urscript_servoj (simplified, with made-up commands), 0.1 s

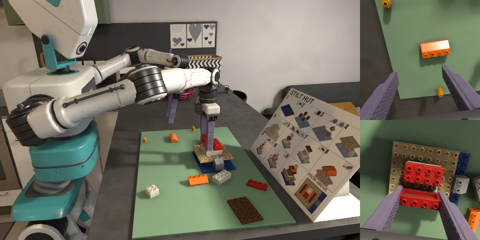R joints 108 5 -111 59 -64 83 45, 555 -33 983, 0 1 -100, 8 -100 -1, 63. L joints 111 40 -105 94 -65 95 -128, 434 201 1005, -21 0 -98, 1 -100 0, 79. Torso joints 354. Base. Camera 353 -867 1415, 11 92 -37, 99 -13 -2
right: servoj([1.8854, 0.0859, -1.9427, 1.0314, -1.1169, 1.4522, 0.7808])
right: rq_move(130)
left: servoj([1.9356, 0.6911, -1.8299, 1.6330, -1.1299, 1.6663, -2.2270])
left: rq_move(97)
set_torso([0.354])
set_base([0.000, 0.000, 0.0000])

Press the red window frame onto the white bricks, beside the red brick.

right: servoj([1.8824, 0.0870, -1.9440, 1.0348, -1.1200, 1.4474, 0.7804])
right: rq_move(150)
left: servoj([1.9348, 0.6911, -1.8299, 1.6320, -1.1296, 1.6664, -2.2276])
set_base([0.000, 0.000, 0.0001])
